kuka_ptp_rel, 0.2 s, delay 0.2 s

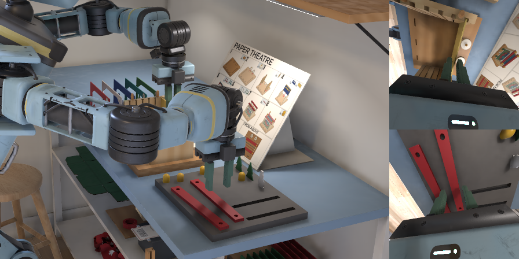R joints 114 60 -86 97 87 -89 -58, 523 -362 850, -1 0 -100, 100 10 -1, 38. L joints 127 10 -92 80 96 -91 -17, 542 8 923, 1 1 -100, 100 7 1, 12. Torso joints 360. Base. Camera -74 -1633 1535, 36 86 -36, 93 -37 3

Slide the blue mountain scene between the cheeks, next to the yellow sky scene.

R: PTP_REL {A1 -0.07, A2 -0.03, A3 0.00, A4 -0.04, A5 -0.03, A6 0.03, A7 -0.01}
L: PTP_REL {A1 1.22, A2 6.19, A3 1.67, A4 5.82, A5 1.17, A6 -2.45, A7 -0.01}
L: GRIP(22.1)
